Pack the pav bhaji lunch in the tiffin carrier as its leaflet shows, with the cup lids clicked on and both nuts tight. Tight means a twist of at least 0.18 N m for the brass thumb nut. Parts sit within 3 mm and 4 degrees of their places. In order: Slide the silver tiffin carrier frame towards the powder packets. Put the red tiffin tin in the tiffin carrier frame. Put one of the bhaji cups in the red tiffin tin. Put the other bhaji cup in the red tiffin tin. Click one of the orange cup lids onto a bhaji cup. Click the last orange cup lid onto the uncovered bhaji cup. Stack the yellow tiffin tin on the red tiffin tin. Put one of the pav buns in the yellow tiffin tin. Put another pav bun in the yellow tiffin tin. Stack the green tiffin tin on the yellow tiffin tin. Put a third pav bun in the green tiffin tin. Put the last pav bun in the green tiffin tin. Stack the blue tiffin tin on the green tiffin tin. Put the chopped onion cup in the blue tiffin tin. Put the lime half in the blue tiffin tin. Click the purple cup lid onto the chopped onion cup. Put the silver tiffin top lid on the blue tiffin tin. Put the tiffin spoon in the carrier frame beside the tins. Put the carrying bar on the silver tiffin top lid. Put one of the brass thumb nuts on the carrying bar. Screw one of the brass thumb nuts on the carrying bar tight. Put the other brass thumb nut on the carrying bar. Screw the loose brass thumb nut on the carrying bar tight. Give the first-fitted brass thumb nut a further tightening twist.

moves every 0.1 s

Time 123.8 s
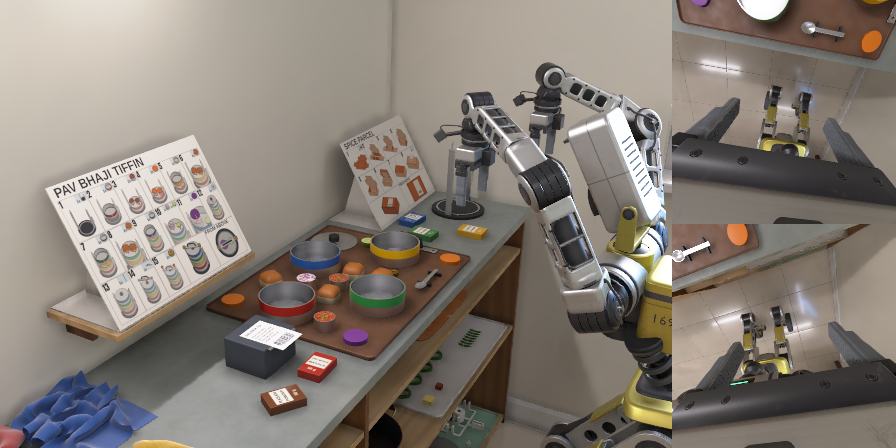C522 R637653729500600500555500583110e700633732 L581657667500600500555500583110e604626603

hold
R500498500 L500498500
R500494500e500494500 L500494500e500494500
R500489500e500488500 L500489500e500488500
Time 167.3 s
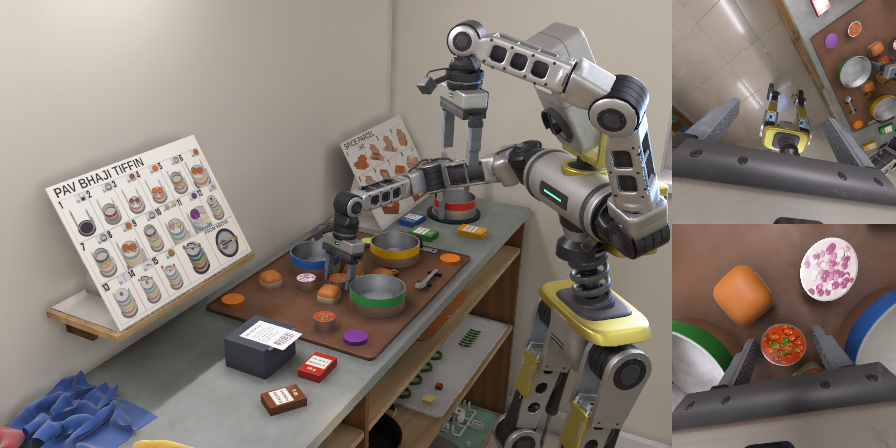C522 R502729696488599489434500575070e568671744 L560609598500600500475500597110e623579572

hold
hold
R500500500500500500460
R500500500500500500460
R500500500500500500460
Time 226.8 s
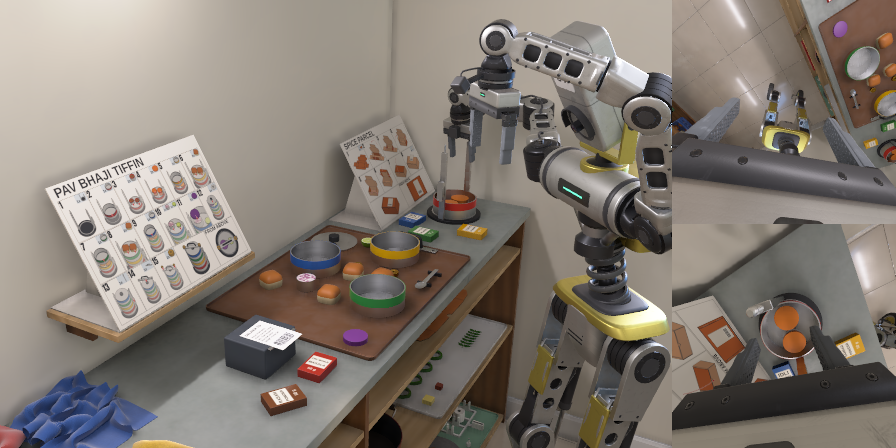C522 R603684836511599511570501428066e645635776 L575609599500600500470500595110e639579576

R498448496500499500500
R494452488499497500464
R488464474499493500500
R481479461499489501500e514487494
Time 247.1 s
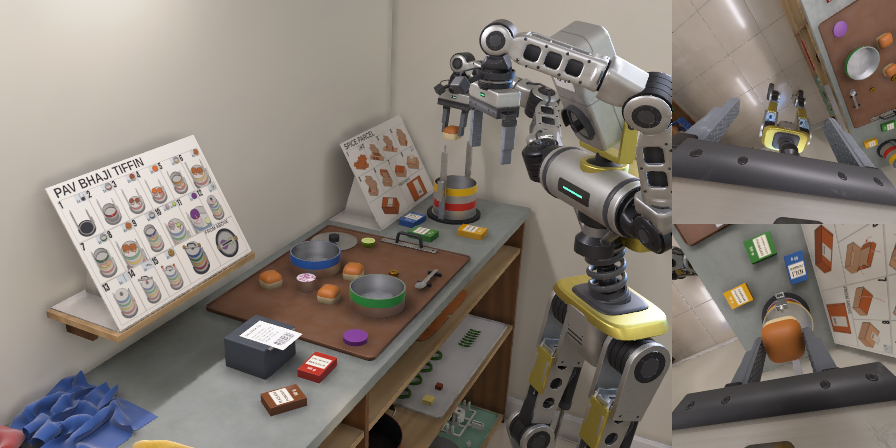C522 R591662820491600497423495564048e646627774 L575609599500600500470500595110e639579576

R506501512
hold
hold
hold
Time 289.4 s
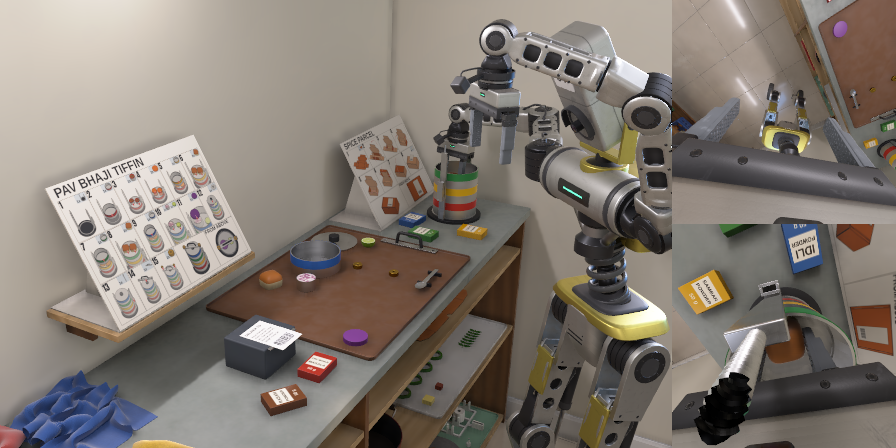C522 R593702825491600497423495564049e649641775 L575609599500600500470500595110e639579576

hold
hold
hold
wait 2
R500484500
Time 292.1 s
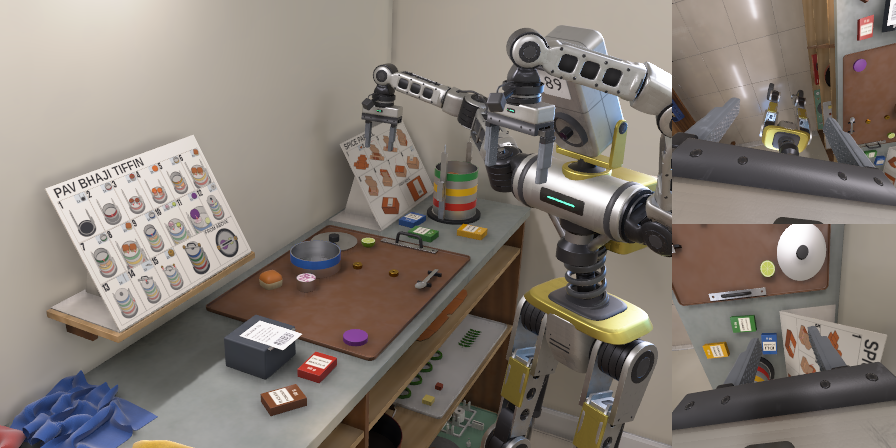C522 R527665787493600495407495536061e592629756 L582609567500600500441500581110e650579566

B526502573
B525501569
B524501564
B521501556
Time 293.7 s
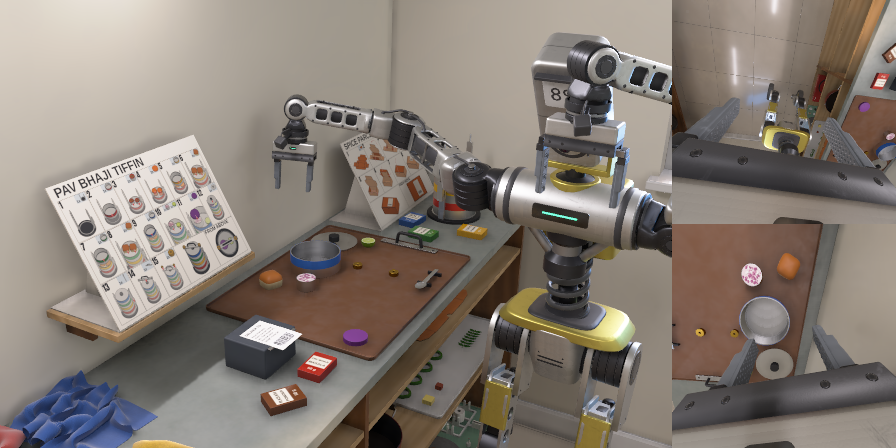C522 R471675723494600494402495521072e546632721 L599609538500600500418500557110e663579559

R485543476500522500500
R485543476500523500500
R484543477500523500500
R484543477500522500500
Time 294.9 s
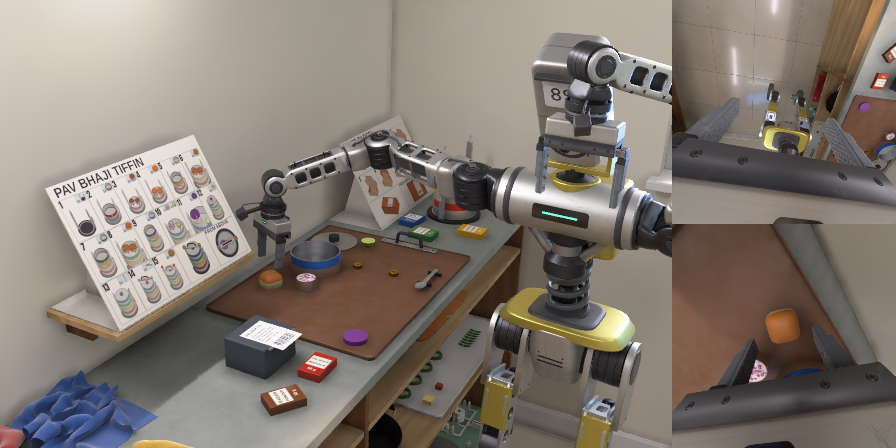C522 R457715701492600500440495580072e531641712 L599609538500600500418500557110e663579559

hold
hold
hold
R500499501
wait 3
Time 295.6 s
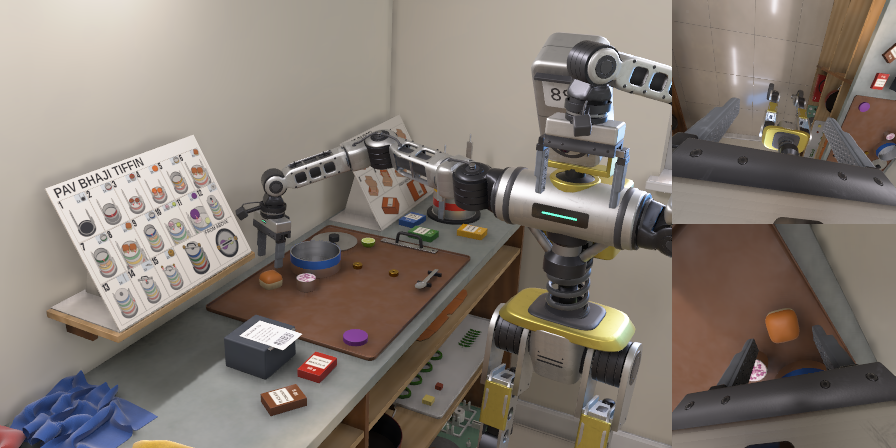C522 R457715702491600500440495580072e531641712 L599609538500600500418500557110e663579559

R500515500
R501529500
R500529500
R500523500
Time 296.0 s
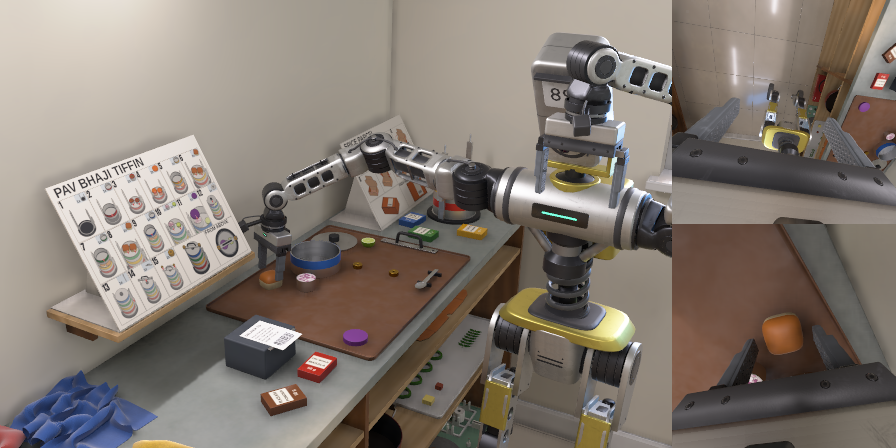C522 R457724702492600500440495580072e528643710 L598609538500600500418500557110e663579559

R500516500
R500511500
hold
hold
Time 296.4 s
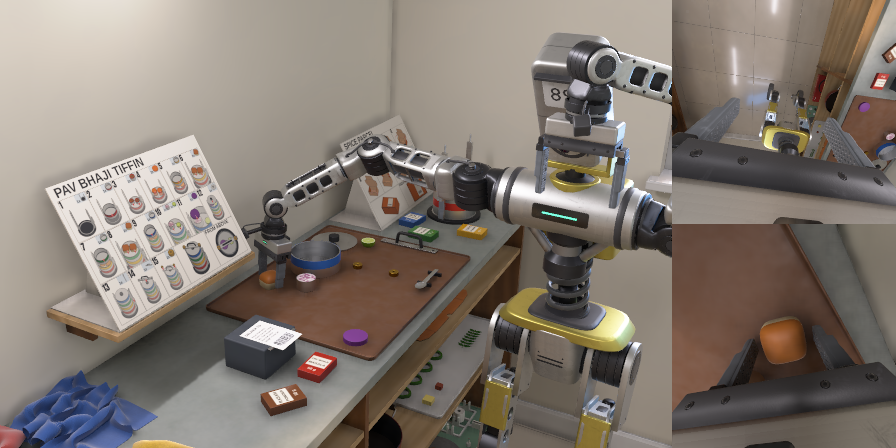C522 R457729702492600500440495580072e527644708 L598609538500600500418500557110e663579559

R501500500
R501500500500500500475
hold
hold
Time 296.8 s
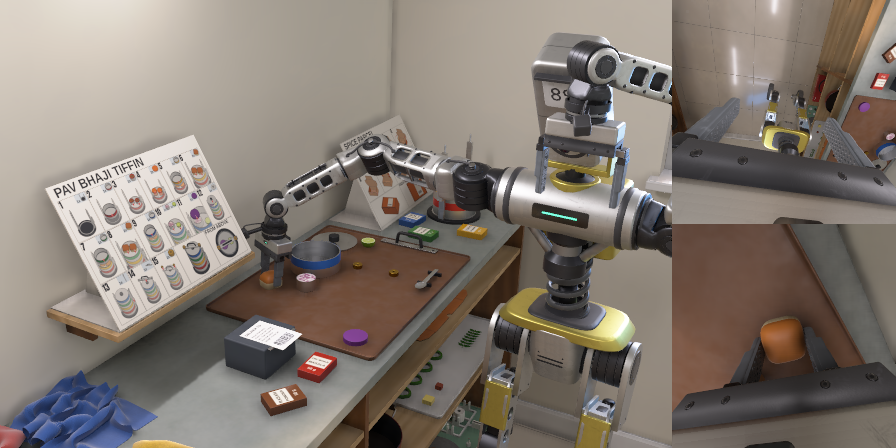C522 R457729702491600500440495580050e527644708 L599609538500600500418500557110e663579559

hold
hold
hold
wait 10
R500486500
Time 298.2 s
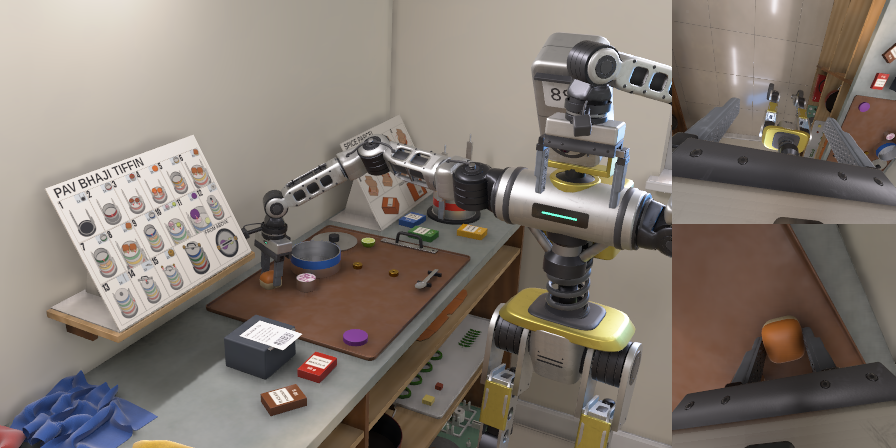C522 R457729701492600500440495580048e527644708 L598609538500600500418500557110e663579559

R500470501500501500500
R504459504500507500500
R507455507500514500500
R510457511500522500500
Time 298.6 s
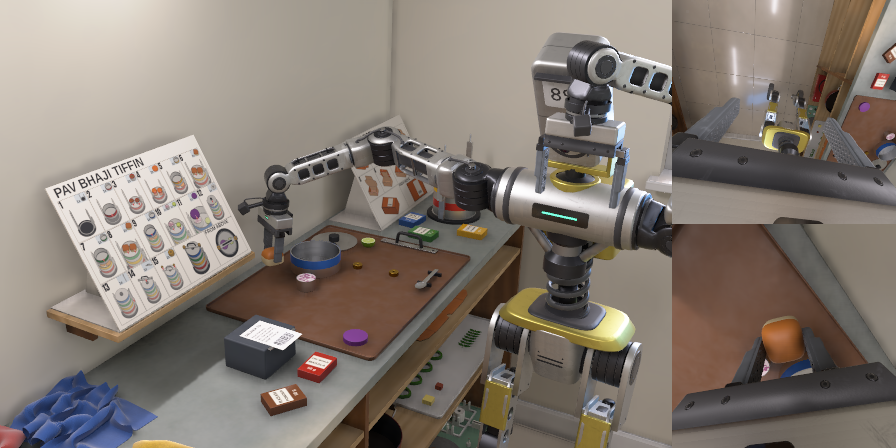C522 R459710704491600501453495588048e533640713 L599609538500600500418500557110e663579559

R513462514500529500500
R515468516500532500500e515490510
R515473516500532499500e516494509
R515475515500532499500e514492507
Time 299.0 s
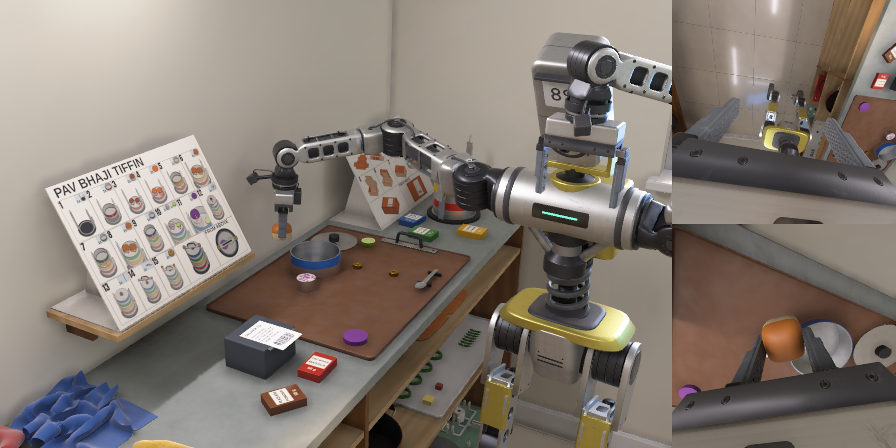C522 R466696711493600505499495600048e540635718 L599609538500600500418500557110e663579559

R515476515500532500500
R515476515500532500500
R515476516500532500500
R515477516500532499500
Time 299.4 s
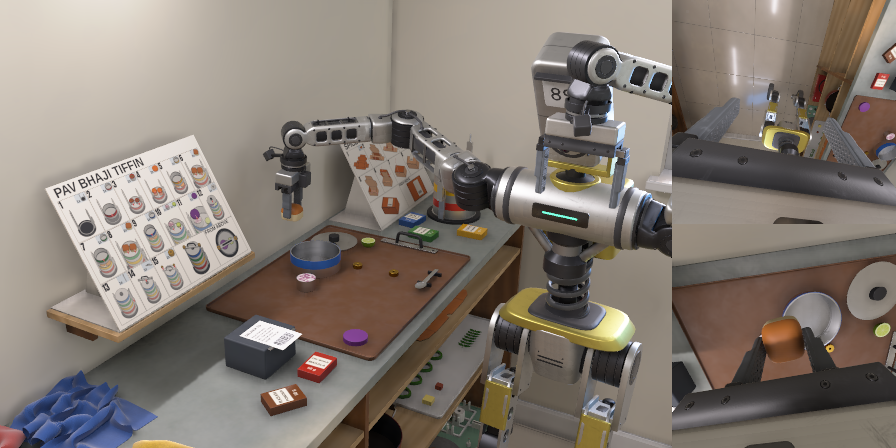C522 R473686718496600508547494588048e546630720 L599609538500600500418500557110e663579559

R516476515499532499500
R516476515499532500500
R515476515500532500500
R515476515500531500500
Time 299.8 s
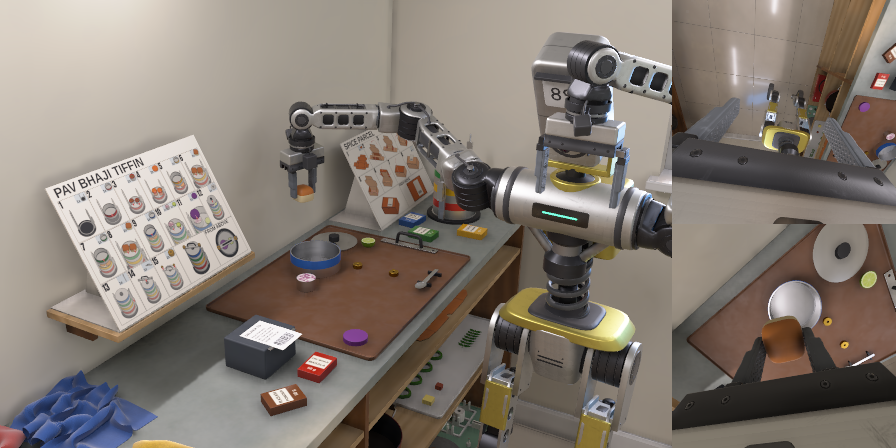C522 R479676724500600508580495560048e551625721 L599609538500600500418500557110e663579559

R515476515500531500500
R515476515500531500500
R514478514500530500500
R511482510500524499500
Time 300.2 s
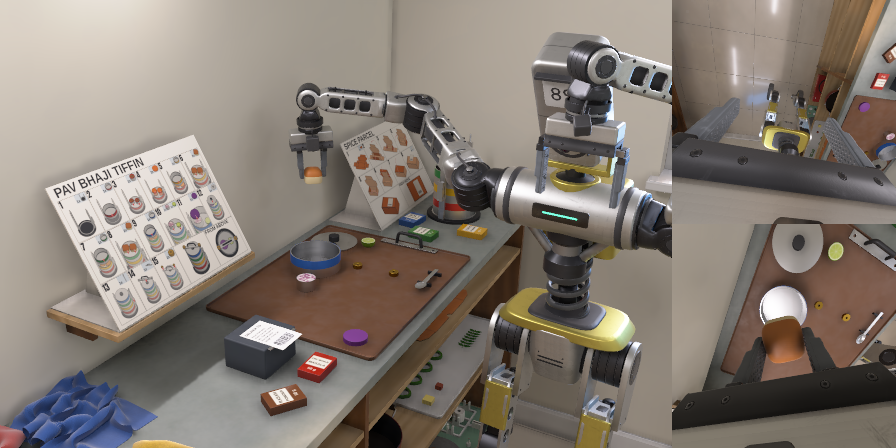C522 R485666730504600508598495517048e555620721 L599609538500600500418500557110e663579559

R508488507500517499500
R504494504500509500500
hold
hold
hold
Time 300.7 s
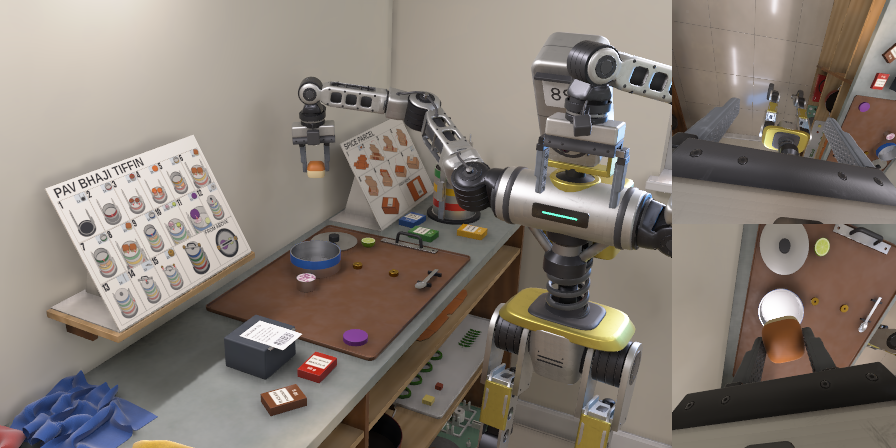C522 R488662732505600507600495501048e556619721 L599609538500600500418500557110e663579559

B496500503
B485500513
B470499527
R502500501 B456498539
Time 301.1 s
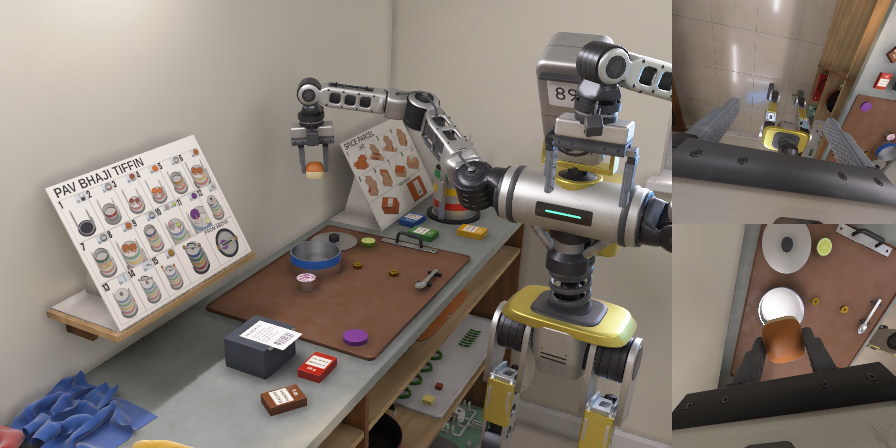C522 R487662731505600507600494505048e556619723 L606610542500600500416500554110e670579566

L503498503 B448498546
R500500501 B445498549
B448498547
B457498539
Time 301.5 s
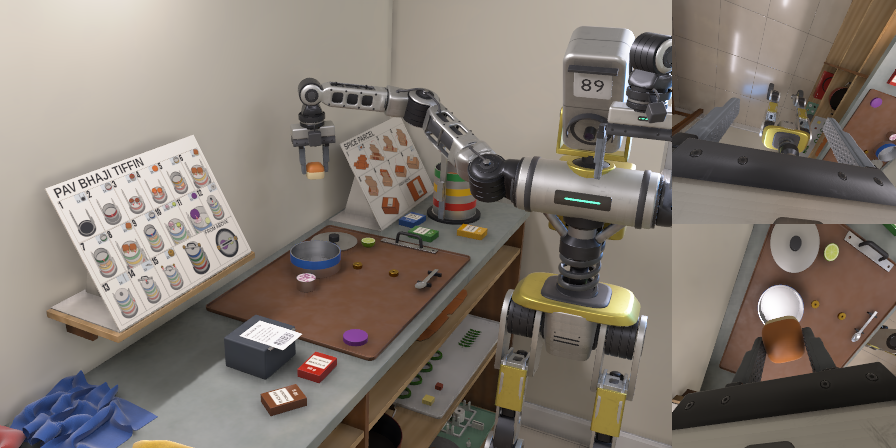C522 R487662729504600508598495520048e556619731 L632609560500600500409500541110e692579593

B469499528
B484500515
R499500499 L498502497
hold
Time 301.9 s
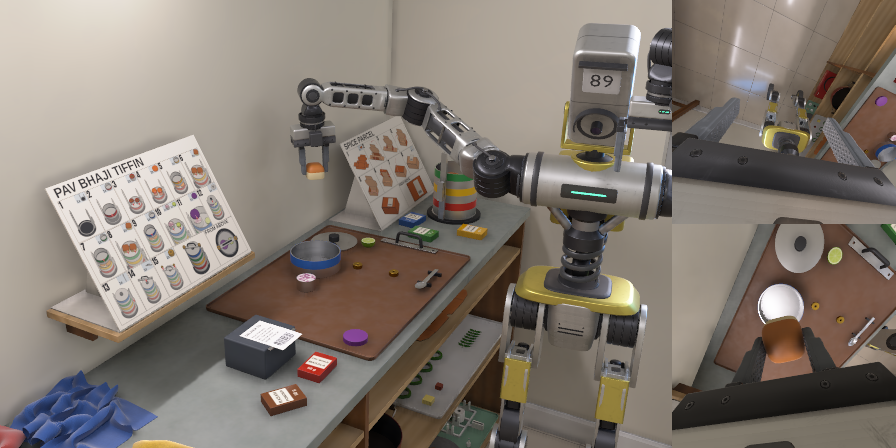C522 R487662729503600508597495525048e555619734 L641609568499600500407500536110e699579603

hold
hold
hold
hold
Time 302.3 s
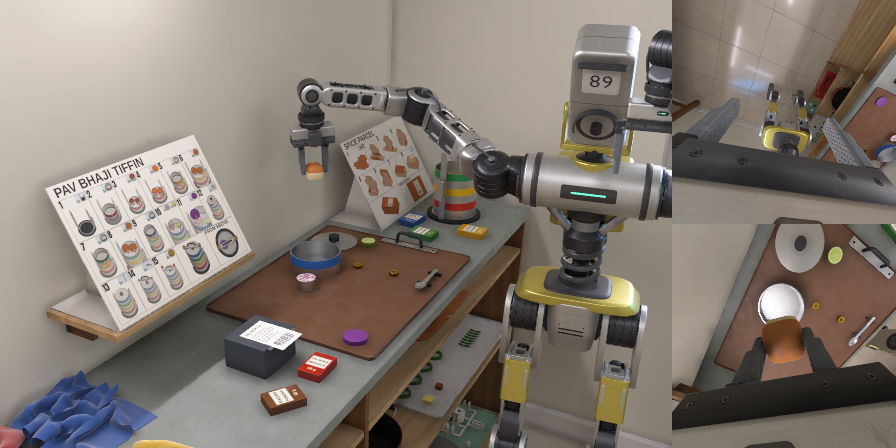C522 R486662729503600508597495525048e555619734 L641609567500600500407500536110e698579603

hold
hold
hold
B500500497
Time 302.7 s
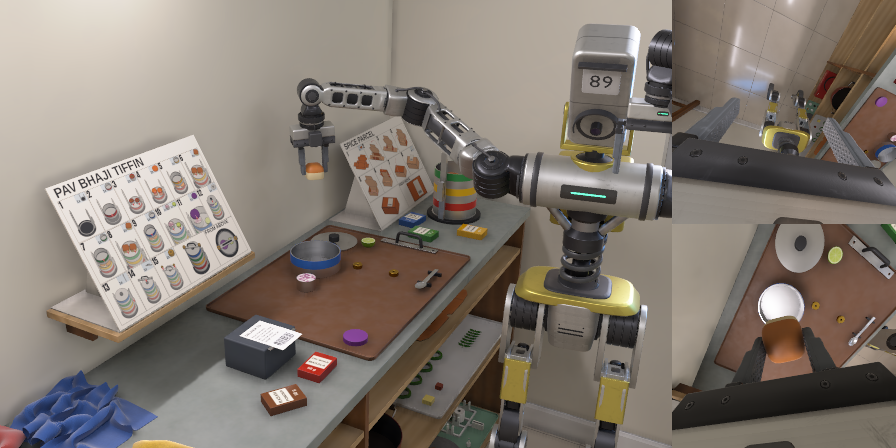C522 R486662728503600508597495525048e555619734 L641609567500600500407500536110e698579603

B500500490
B500500480
R500500501 B500500470
B500500461
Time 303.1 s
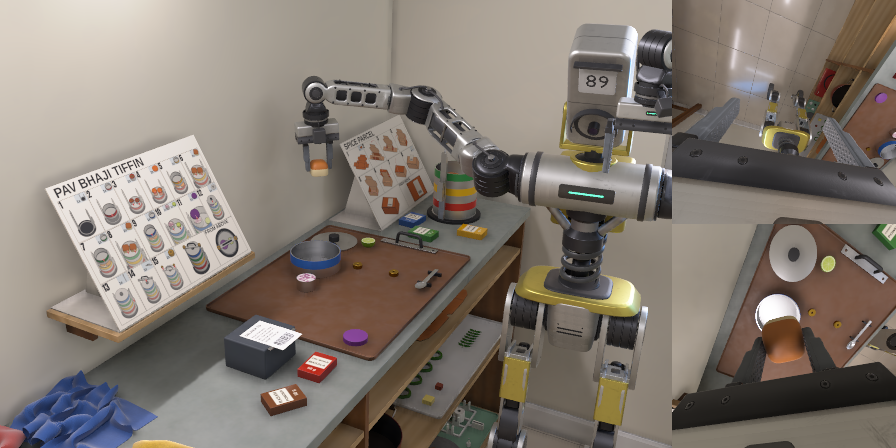C522 R490662738504600508598495519048e559619739 L635609568500600500409500541110e695579600

R500500501 L499500500 B500500452
R501500501 B500500444
B500500438
R500500501 B500500433
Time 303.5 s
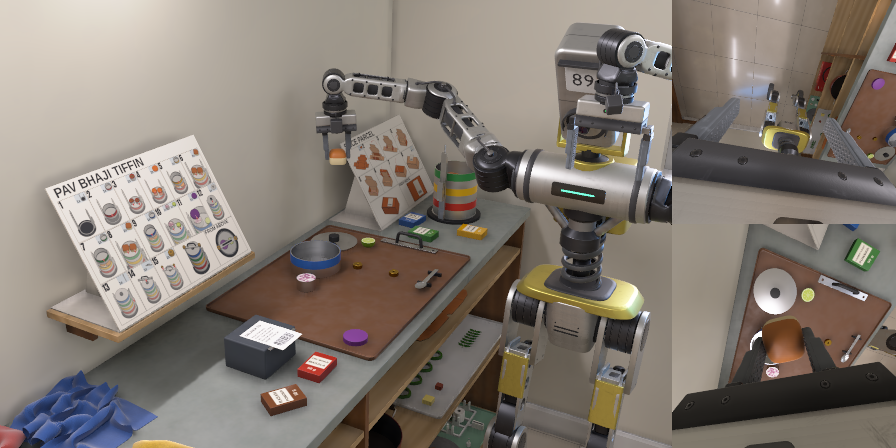C522 R504662764505600507600495503048e573619753 L618609572500600500417500556110e682579594

B500500428
B500500424
L500500501 B500500422
R501500500 B500500422
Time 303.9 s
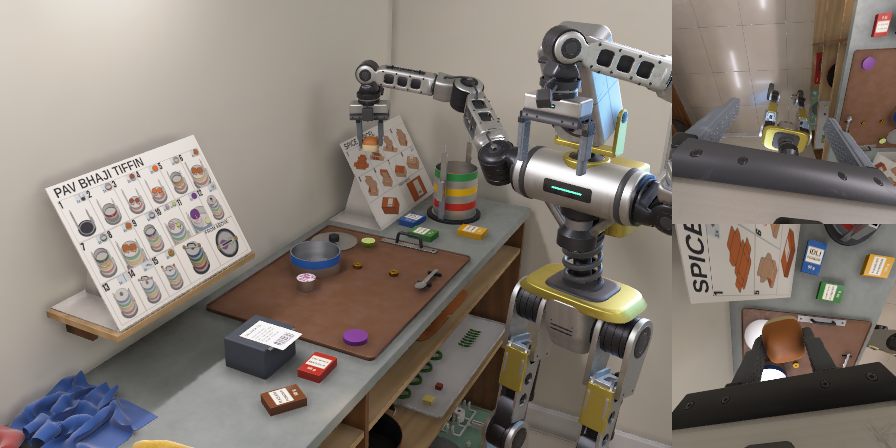C522 R531662795507600505598495479048e595619769 L597609582500600500432500574110e664579588

B500500423
B500500424
B500500427
B500500432
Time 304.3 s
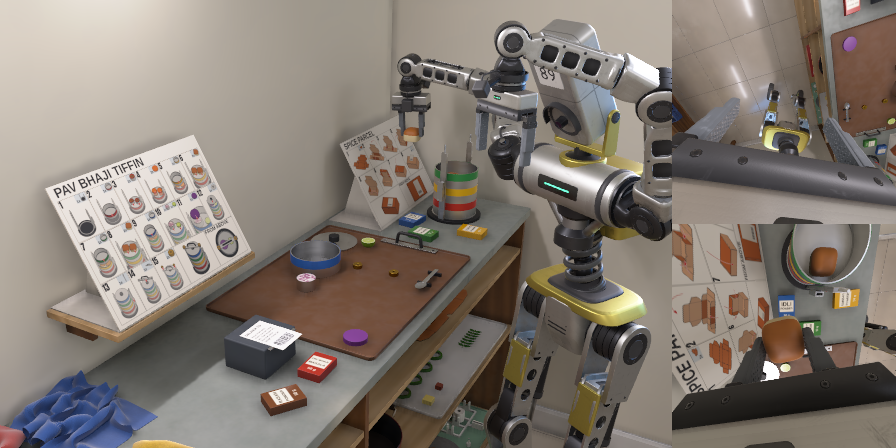C522 R564662820508600504590495457048e620619779 L578609597500600500451500587110e645579587

B500500438
B500500445
B500500452
R499500500 L500500499 B500500460
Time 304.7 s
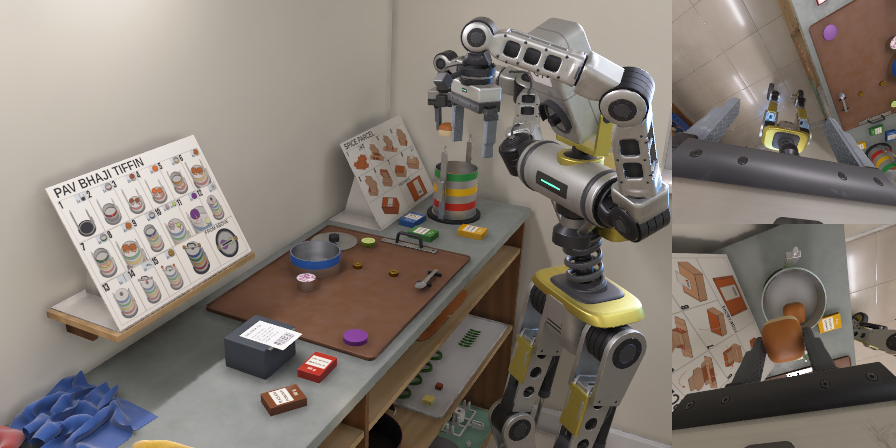C522 R592662832508600502581495442048e640619783 L567609611500600500467500595110e631579589

B500500470
R499499499 B500500480
R499499499 B500500489
R499500499 L500500499
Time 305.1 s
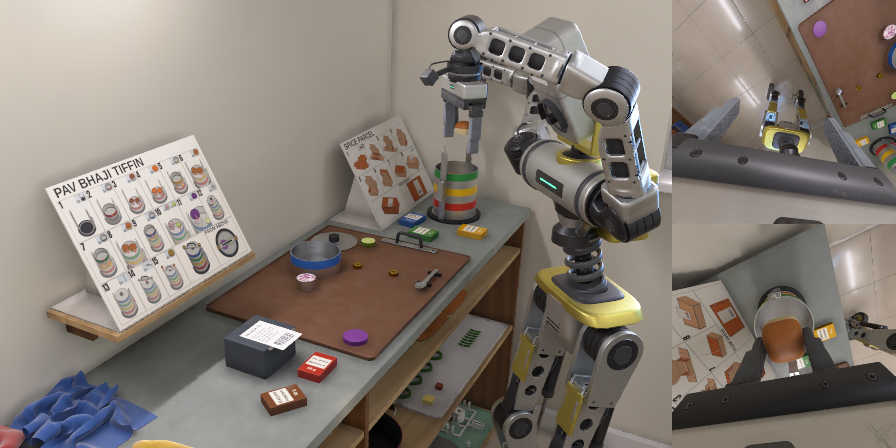C522 R603662836508600502577495437048e648619783 L563609616500600500474500597110e626579591

R499500500
hold
hold
hold
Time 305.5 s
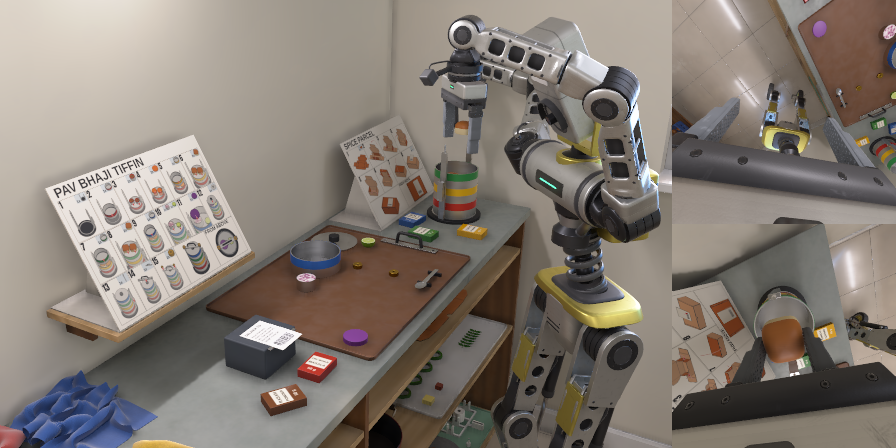C522 R603662836508600502577495437048e648619783 L563609616500600500474500597110e626579591

R500513500
R500528500
R499536500
R499538500
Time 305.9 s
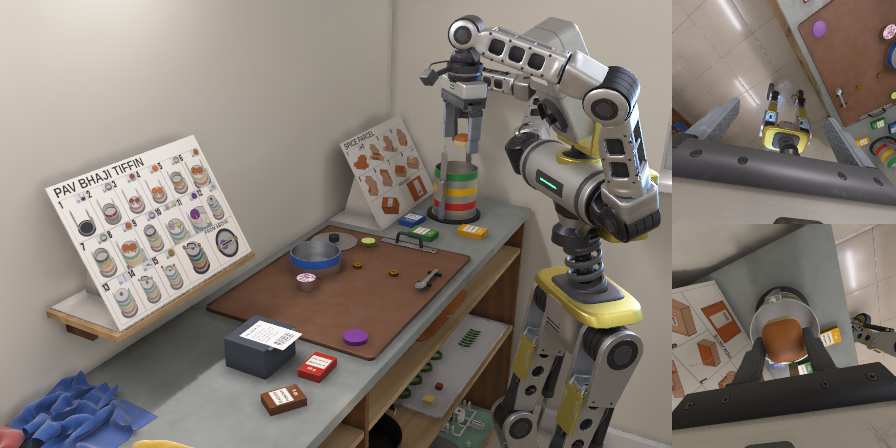C522 R603675836508600502577495436048e649623784 L563609616500600500474500597110e626579590

R499539499
R499540500
R499539500
R500537500
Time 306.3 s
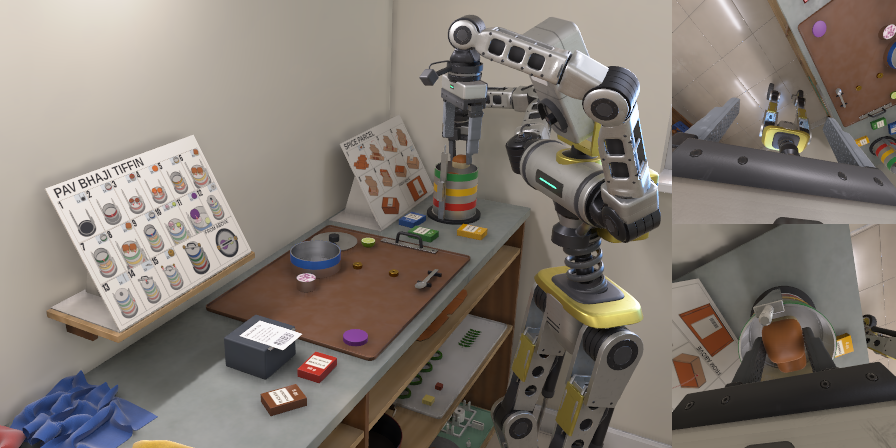C522 R602692836508600502577495437048e650629786 L563609616500600500474500597110e626579590

R500529500
R500520500
R500513500
R500509500
